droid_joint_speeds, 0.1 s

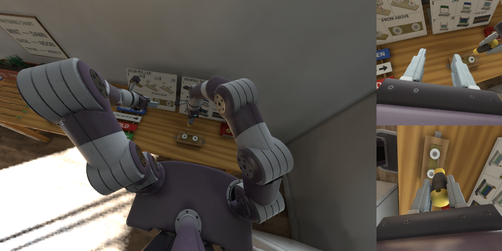R joints -34 32 26 78 10 42 95, 432 88 249, -2 12 -99, 93 36 2, 31. L joints 38 -8 33 117 70 39 60, 412 297 376, 61 -27 -75, -41 -91 -1, 50. Torso joints 783. Base. Camera 8 15 884, 51 10 -86, 20 -98 0

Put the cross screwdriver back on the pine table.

[0.03, 0.47, -0.11, -0.51, 0.73, -0.01, -0.16, 0.77, 0.00, 0.00, 0.00, 0.00, 0.00, 0.00, 0.00, 0.47, 0.000, 0.000, 0.000, 0.00]
